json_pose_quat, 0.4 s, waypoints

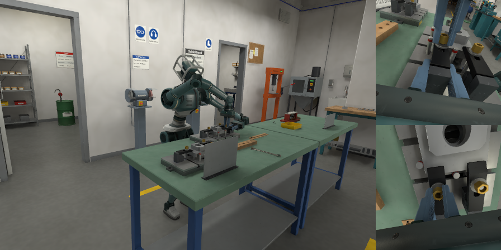R 467 22 110, -1 1 -100, -100 3 1, 16. L 474 76 75, -12 -97 -21, -99 12 0, 30. Base. Camera 1372 -1460 502, -65 73 -23, 74 67 3
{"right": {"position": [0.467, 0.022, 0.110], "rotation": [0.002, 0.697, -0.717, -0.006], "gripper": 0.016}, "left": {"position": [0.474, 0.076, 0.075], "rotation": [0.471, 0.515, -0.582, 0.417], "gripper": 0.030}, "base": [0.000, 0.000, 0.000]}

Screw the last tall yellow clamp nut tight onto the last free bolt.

{"right": {"position": [0.467, 0.021, 0.110], "rotation": [0.004, 0.693, -0.721, -0.003], "gripper": 0.031}, "left": {"rotation": [0.470, 0.516, -0.582, 0.417], "gripper": 0.000}}
